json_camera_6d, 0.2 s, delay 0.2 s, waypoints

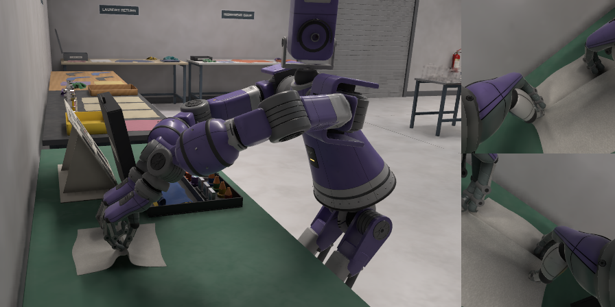R -305 202 1243, -4 96 27, -96 4 -28, 39, tips 15 20 124, 24 74 125, 6 74 126, -10 40 66. L -258 215 1080, -4 96 27, 96 -4 28, 0, tips 15 -39 123, 24 -50 125, 5 -49 124, -10 -43 56. Base. Camera 556, 3 -96 -27
{"right": {"position": [-0.305, 0.202, 1.243], "rotation": [0.278, 0.270, -0.922, -0.960, 0.038, -0.279], "gripper": 0.039, "thumb": [0.015, 0.020, 0.124], "index": [0.024, 0.074, 0.125], "middle": [0.006, 0.074, 0.126], "ring": [-0.010, 0.040, 0.066]}, "left": {"position": [-0.258, 0.215, 1.080], "rotation": [-0.279, -0.270, 0.922, 0.960, -0.039, 0.279], "gripper": 0.000, "thumb": [0.015, -0.039, 0.123], "index": [0.024, -0.050, 0.125], "middle": [0.005, -0.049, 0.124], "ring": [-0.010, -0.043, 0.056]}, "base": [0.000, 0.000, 0.000]}

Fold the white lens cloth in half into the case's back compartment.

{"right": {"position": [-0.305, 0.202, 1.243], "rotation": [0.278, 0.270, -0.922, -0.960, 0.038, -0.278], "gripper": 0.023, "thumb": [0.015, 0.028, 0.124], "index": [0.024, 0.065, 0.125], "middle": [0.006, 0.063, 0.126], "ring": [-0.010, 0.040, 0.066]}, "left": {"position": [-0.257, 0.216, 1.080], "rotation": [-0.279, -0.269, 0.922, 0.959, -0.035, 0.280], "gripper": 0.000, "thumb": [0.017, -0.050, 0.119], "index": [0.022, -0.045, 0.123], "middle": [0.005, -0.043, 0.121], "ring": [-0.010, -0.043, 0.056]}, "base": [0.000, 0.000, 0.000]}
